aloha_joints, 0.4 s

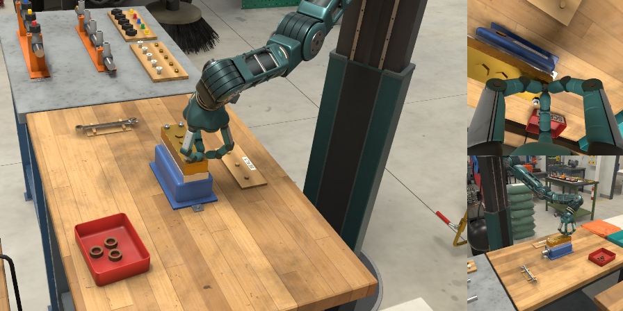R joints 5 50 43 -39 -112 -69, 577 -110 120, -3 -4 -100, 57 82 -5, 12, tips 0 -15 136, 12 7 137, -12 7 137. Torso joints 809. Base. Camera 1417 469 807, -72 -43 -55, -56 82 9
[0.081, 0.865, 0.759, -0.683, -1.963, -1.198, 0.08, 0.000, -0.015, 0.136, 0.012, 0.007, 0.137, -0.012, 0.007, 0.137, 0.809, 0.000, 0.000, 0.000]

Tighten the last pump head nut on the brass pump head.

[0.066, 0.577, 1.316, -0.691, -1.579, -2.055, 0.10, 0.000, -0.016, 0.136, 0.014, 0.008, 0.137, -0.013, 0.008, 0.137, 0.809, 0.000, 0.000, 0.000]
